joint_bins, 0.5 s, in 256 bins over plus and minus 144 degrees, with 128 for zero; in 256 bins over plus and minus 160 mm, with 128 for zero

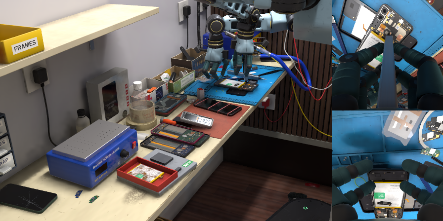R joints 47 -2 -55 59 36 -91 122, 510 0 28, 0 0 -100, 23 -97 0, 36, tips 19 -26 110, 19 26 111, -19 26 111, -19 -26 111. L joints 92 7 -117 96 -96 66 -130, 397 -15 78, 8 5 -100, -75 66 -2, 7, tips 19 13 131, 19 -10 131, -19 -5 130, -19 5 130. Torso joints 691. Base. Camera -528 1255 645, 66 -62 -42, -70 -71 -5

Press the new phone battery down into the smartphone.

128 128 128 126 128 129 127 59 128 131 128 128 125 127 128 125 127 128 131 127 128 128 128 128 128 128 128 0 128 128 128 128 128 128 128 128 128 128 128 128 128 128 128 128
